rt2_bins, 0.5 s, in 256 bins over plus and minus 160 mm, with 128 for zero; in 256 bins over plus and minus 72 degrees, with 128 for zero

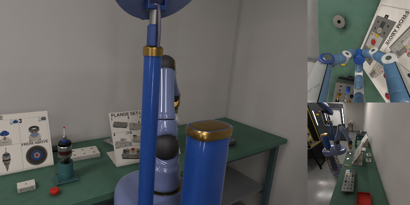R 382 -275 137, 1 -1 -100, 97 -24 1, 15, tips 0 -15 146, 14 7 146, -14 9 146. Base. Camera -625 499 641, 82 -52 -23, -53 -85 5

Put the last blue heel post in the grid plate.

0 128 128 128 128 128 128 254 128 128 128 128 128 128 128 128 128 120 35 128
